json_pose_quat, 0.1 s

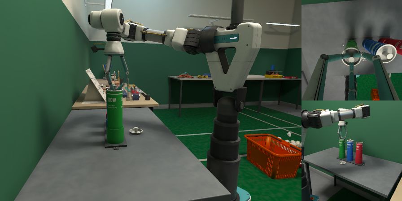R 479 -274 251, 0 0 -100, -85 -53 0, 10, tips 0 -12 198, 9 5 199, -11 6 199. Base. Camera 876 490 374, -61 -77 -20, -79 62 2
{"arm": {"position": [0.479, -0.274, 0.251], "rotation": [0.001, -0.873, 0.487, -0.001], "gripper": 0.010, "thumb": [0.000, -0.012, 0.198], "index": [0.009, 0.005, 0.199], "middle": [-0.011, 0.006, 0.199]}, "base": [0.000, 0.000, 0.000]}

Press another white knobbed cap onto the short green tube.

{"arm": {"position": [0.479, -0.274, 0.246], "gripper": 0.011, "thumb": [0.000, -0.013, 0.198], "index": [0.010, 0.005, 0.199], "middle": [-0.012, 0.006, 0.199]}}
